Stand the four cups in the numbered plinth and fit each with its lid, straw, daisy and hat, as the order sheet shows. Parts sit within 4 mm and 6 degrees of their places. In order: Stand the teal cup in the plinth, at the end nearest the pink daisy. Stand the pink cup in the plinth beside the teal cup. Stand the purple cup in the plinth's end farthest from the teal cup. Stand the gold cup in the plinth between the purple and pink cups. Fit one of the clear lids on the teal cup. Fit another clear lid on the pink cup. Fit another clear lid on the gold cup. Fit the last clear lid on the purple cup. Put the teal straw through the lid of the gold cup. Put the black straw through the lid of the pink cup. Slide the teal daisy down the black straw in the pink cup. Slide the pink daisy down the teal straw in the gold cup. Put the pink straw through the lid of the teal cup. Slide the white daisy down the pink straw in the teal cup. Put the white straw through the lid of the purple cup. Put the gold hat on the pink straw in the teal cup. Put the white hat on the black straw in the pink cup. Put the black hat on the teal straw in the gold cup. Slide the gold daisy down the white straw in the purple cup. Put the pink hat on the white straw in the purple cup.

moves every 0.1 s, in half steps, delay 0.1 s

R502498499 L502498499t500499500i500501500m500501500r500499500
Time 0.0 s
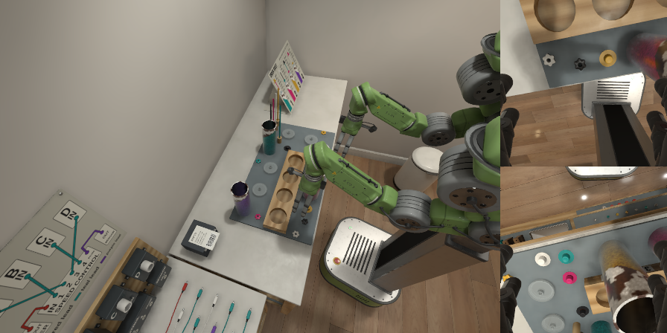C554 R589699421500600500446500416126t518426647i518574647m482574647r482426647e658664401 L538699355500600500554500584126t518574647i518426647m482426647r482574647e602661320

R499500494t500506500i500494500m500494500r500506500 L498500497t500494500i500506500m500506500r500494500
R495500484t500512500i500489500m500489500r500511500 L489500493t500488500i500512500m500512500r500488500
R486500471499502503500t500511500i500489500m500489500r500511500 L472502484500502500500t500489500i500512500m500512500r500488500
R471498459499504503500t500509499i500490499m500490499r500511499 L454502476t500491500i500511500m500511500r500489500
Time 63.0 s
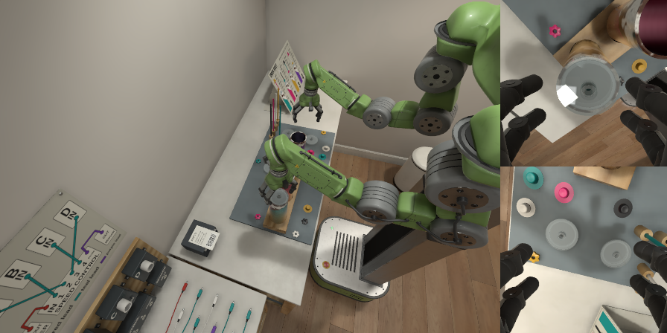C554 R551702466500600501400500499093t519445646i518555647m482555647r482445647e611658420 L509689355499600500587500549076t518546646i518454647m482454646r482546647e576650322

R411522445501446502500 L426470454500480500500e444474503
R411522445501446502500e472502498 L420480442500478500500e438480497
R409522445499444503500e443496499 L427484435500478500500e465488496
R411524447499444503500 L441490435501482502500
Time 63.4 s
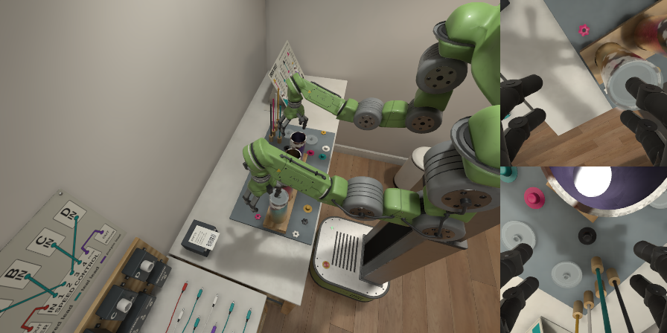C554 R532708454500600500408501461093t519445646i518555646m482555646r482445647e602658420 L493683345500600500579499561076t518546646i518454647m482454646r482546647e565645323

R414528448499444503500 L459494444498486501500
R418534447499444503500 L475496462498492501500
R423544445501442502500 L488498476499496503500
R434556444501442502500 L496500489
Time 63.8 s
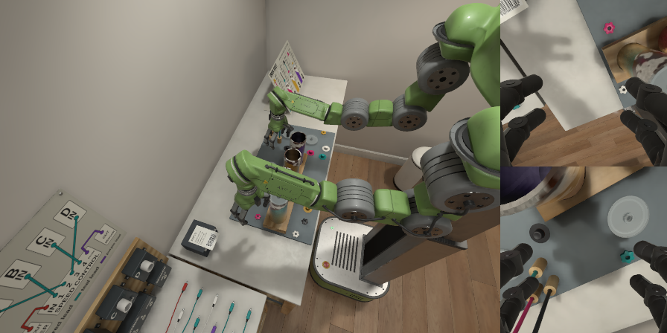C554 R514715443501600500431501427093t519445646i518555646m482555646r482445647e589657420 L485682335501600500574499568076t518546646i518454647m482454646r482546647e558642320

R444566444499442504500
R459574446499444504500
R478578450499450503500
R502570460499460503500
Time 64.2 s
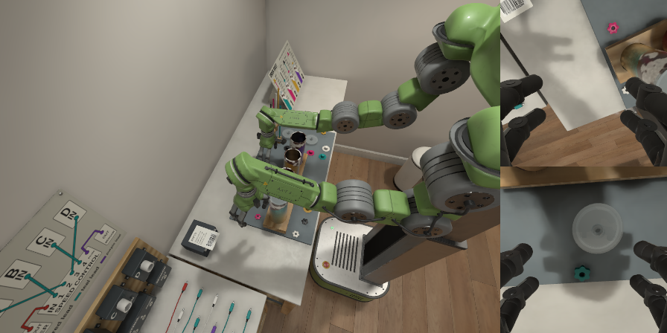C554 R503730431501600500466500406093t519445646i518555646m482555646r482445647e579657416 L484682334500600500573500568076t518546646i518454647m482454646r482546647e557643320

R516556472499470504500
R522538484501482502500
R518520492501492502500
R510508497
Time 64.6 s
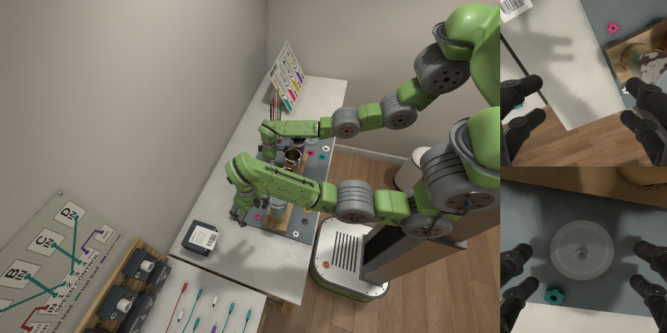C554 R505740426501600500484500401093t519445646i518555646m482555646r482445647e579661414 L485682334500600500573500568076t518546646i518454647m482454646r482546647e557643320

R504502499
hold
hold
hold
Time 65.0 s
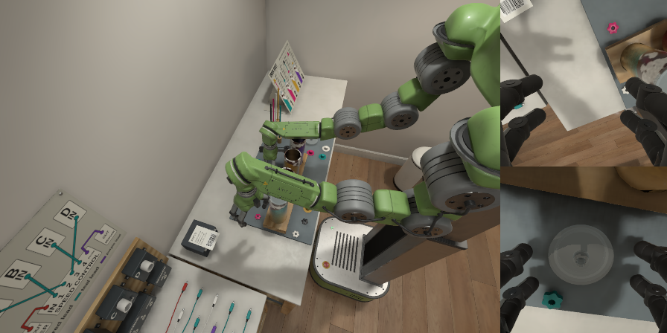C554 R506741426500600500485500401093t519445646i518555646m482555646r482445647e581662413 L484682334500600500573500568076t518546646i518454647m482454646r482546647e557643320

hold
R507498502 L505498503
L505498503
hold
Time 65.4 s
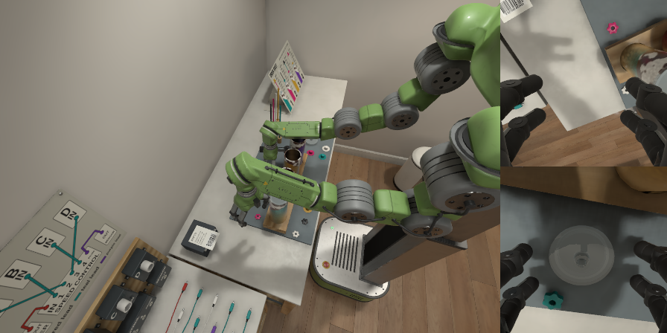C554 R506741426500600500485500401093t519445646i518555646m482555646r482445647e581662413 L485682334500600500573500568076t518546646i518454647m482454646r482546647e558643320

hold
hold
R501516502t500508500i500496500m500496500r500504500
R499530504t500514500i500490500m500490500r500510500
R499530504t500514500i500488500m500488500r500512500
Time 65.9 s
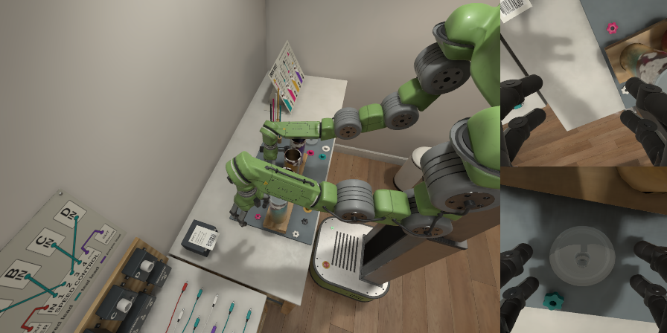C554 R506743426500600500485500401088t519449646i518553646m482553646r482447647e580662414 L485682334500600500573500568076t518546646i518454647m482454646r482546647e558643320

R501518502t500507500i500488500m500488500r500512500
R502508499i500488500m500488500r500512500 L504498501
Rt500501500i500490500m500489500r500511500
Rt500504500i500495500m500495500r500505500
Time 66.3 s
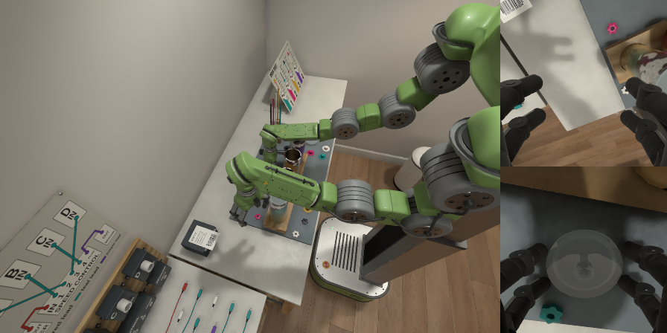C554 R506747426500600500485500401065t519459646i518540646m482541646r482460647e579663414 L485682334500600500573500568076t518546646i518454647m482454646r482546647e558643320

Ri500501500m500501500r500499500
Rt500502500i500496500m500496500r500505500
Rt500508499i500484498m500484498r500515498
Rt500515497i500474494m500474494r500525494 L502498499
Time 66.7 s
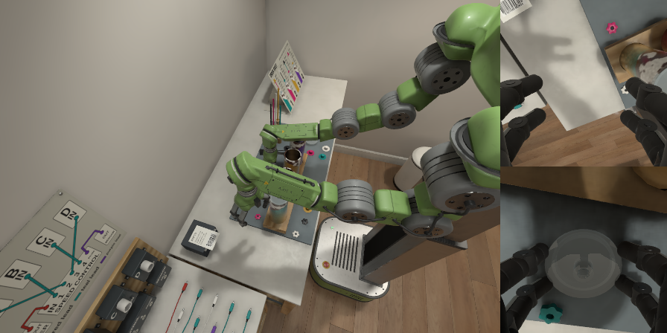C554 R506747426500600500485500401061t519461647i518538647m482538647r482461647e579663414 L485682334500600500573500568076t518546646i518454647m482454646r482546647e558643320

Rt500518497i500472493m500472493r500528494
Rm500474493r500528493
Rt499517497
R503496501
R502488499500498500500
R500478500500496500500
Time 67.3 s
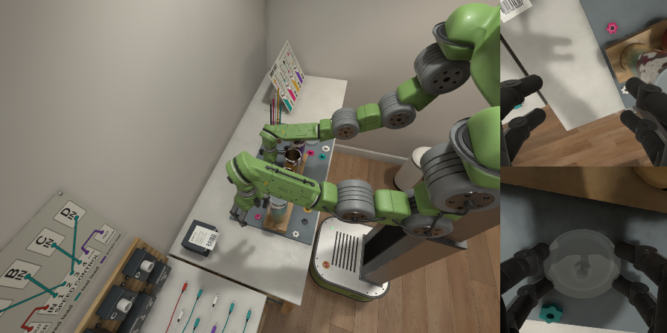C554 R506746426500600500485500401058t519462646i518536646m482536646r482462647e579663414 L485682334500600500573500568076t518546646i518454647m482454646r482546647e558643320

R491458499498492501500
R484440495497488499500
R473418488497484499500
R470406480497480497500
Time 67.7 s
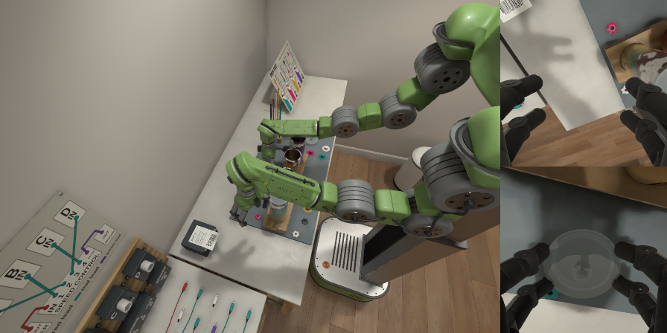C554 R503737426500600499492499400058t519462646i518536646m482536646r482462647e578660414 L485682334500600500573500568076t518546646i518454647m482454646r482546647e558643320

R471398469497478499500
R483398459497476499500
R498400448497476499500e492454482 Le496502501
R511402442499476498500
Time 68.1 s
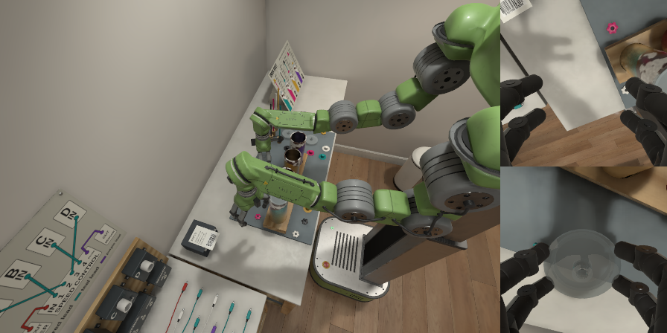C554 R498716419501600497508497400058t519462646i518536646m482536646r482462646e574652412 L485682334500600500573500568076t518546646i518454647m482454646r482546647e558643320

R523404442500476500500
R531406446503478501500
R538414442503480501500
R545428431502482499500
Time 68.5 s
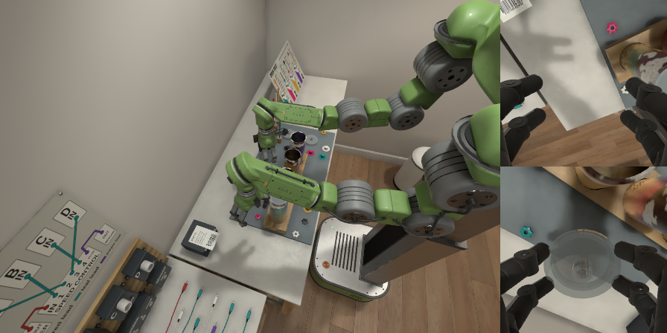C554 R502697407500600499524499403058t519462646i518536646m482536646r482462646e578645407 L485682334500600500573500568076t518546646i518454647m482454646r482546647e558643320

R552454420501484497500
R554478413501488497500
R551502418501490497500
R543514432500492500500
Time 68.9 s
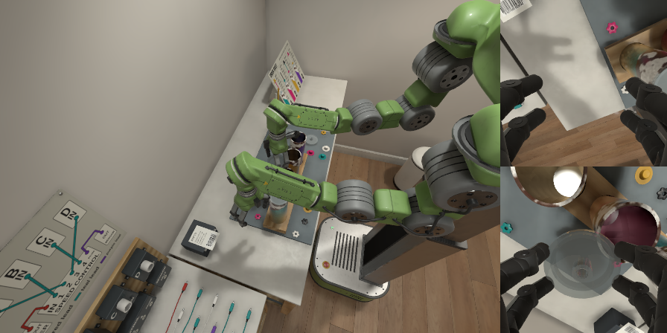C554 R512688390499600500534500406058t519462646i518536646m482536646r482462646e586643400 L485682334500600500573500568076t518546646i518454647m482454646r482546647e558643320

R531516452
R519512473
R511506488499500498500
hold
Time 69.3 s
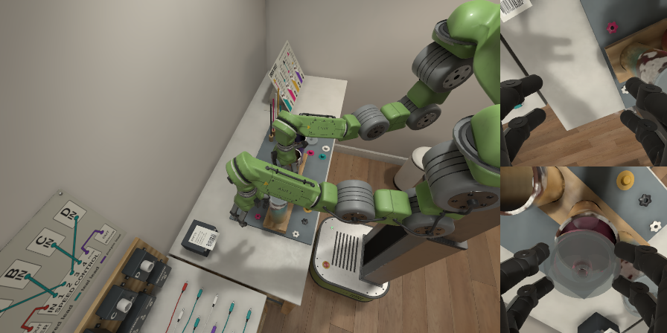C554 R517691381499600500536500407058t519462646i518536646m482536646r482462646e591646397 L485682334500600500573500568076t518546646i518454647m482454646r482546647e557643320

hold
hold
R509500501
R515504501
